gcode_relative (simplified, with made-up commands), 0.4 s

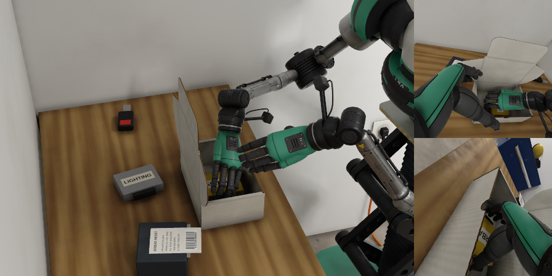R 534 -95 26, 34 -3 -94, 13 99 2, 96, tips 15 -15 121, 22 107 123, 4 108 124, -12 103 121, -28 97 106. L 484 37 241, 8 -75 -65, -99 -13 3, 96, tips 15 12 123, 21 -106 124, 4 -106 125, -13 -107 122, -28 -104 102. Base. Camera 968 1063 1133, -25 -75 -61, -94 33 -1

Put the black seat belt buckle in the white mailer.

T1 G91 G1 X0.3 Y0.0 Z6.7 A0.0 B0.0 C0.0 S95.5
T1 M100 (thumb) -0.1 1.1 1.6
T1 M100 (index) -1.0 -0.6 -0.2
T1 M100 (ring) 0.0 1.1 0.0
T1 M100 (little) -1.4 7.4 -4.9
